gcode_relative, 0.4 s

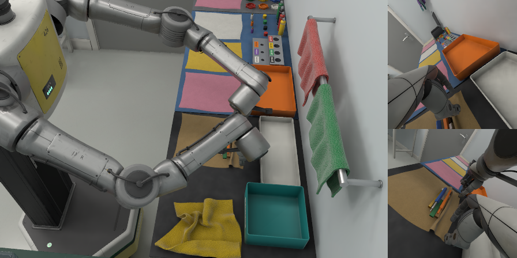R 714 -44 39, 0 0 -100, 4 100 0, 19, tips 15 26 134, 17 75 135, 7 47 81, -11 43 72. L 720 128 40, 0 0 -100, -4 -100 0, 19, tips 15 -26 134, 16 -75 135, 7 -47 80, -11 -43 71. Base. Camera 608 -766 1036, -5 64 -77, 100 7 0

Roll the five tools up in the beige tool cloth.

T1 G91 G1 X0.3 Y2.3 Z-14.7 A0.0 B0.0 C0.0 S18.6
T2 G91 G1 X2.8 Y1.3 Z-16.1 A0.0 B0.0 C0.0 S19.0
